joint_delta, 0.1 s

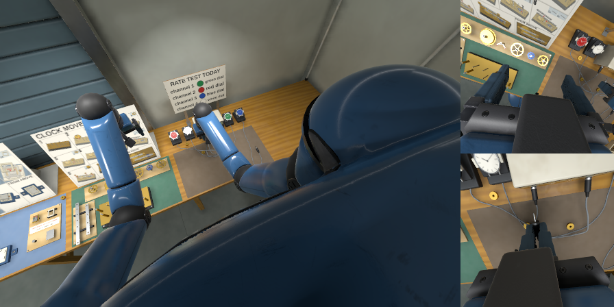R joints 3 18 88 -1 -96 7, 579 -249 112, 16 -3 -99, -19 -98 0, 10. L joints -19 36 94 -6 -114 16, 624 47 303, 28 0 -96, 0 -100 0, 94. Torso joints 803. Camera 83 -39 862, 39 -29 -87, -60 -80 0

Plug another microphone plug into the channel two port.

R536516418502571476490 L500500499500500500500
